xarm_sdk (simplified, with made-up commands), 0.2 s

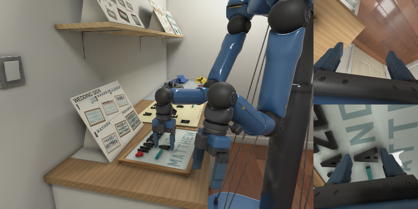R 483 106 28, 0 0 -100, -94 35 0, 63. L 374 435 108, 17 12 -98, -30 95 6, 94. Base. Camera 501 944 463, 1 -96 -28, -100 -1 -2
right.set_servo_cartesian([482.9, 105.5, 28.2, -179.9, -0.1, -110.6])
right.set_gripper_position(570)
left.set_servo_cartesian([373.9, 435.0, 108.1, 176.2, 11.2, -163.0])
left.set_gripper_position(850)
base.move(0.0, 0.0, 0.0)

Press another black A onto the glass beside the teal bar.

right.set_servo_cartesian([482.9, 105.5, 28.3, -179.8, 0.0, -110.5])
left.set_servo_cartesian([373.7, 434.9, 108.4, 176.2, 11.2, -163.0])
base.move(0.1, 0.2, 0.0)
